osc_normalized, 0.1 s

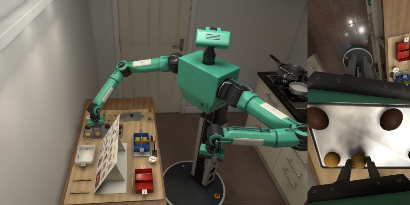R 622 -465 42, 2 7 -100, -92 38 1, 37. L 438 400 342, 0 0 -100, 55 -83 0, 14. Base. Camera 1186 878 1308, -52 -64 -57, -78 62 2

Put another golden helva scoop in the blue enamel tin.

[-0.080, 0.026, 0.105, 0.012, -0.002, 0.042, 0.34, 0.000, 0.000, 0.000, 0.000, 0.000, 0.000, 0.74, 0.000, 0.000, 0.000]
